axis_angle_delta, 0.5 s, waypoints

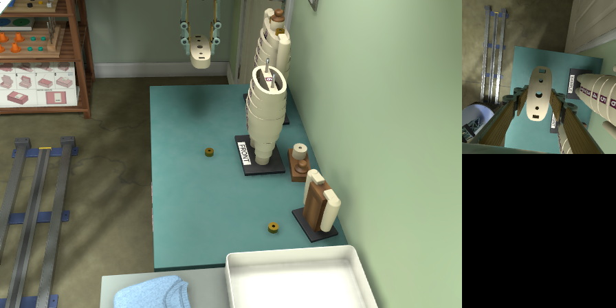R 1021 131 253, 1 0 -100, 78 -63 0, 56. Base. Camera 86 -809 1010, 57 48 -66, 68 -73 7

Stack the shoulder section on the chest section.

position: -0.4 -17.7 9.4; rotation: -0.22 0.25 0.94 1.7; gripper: 4.6
base: 0.0 0.0 0.0
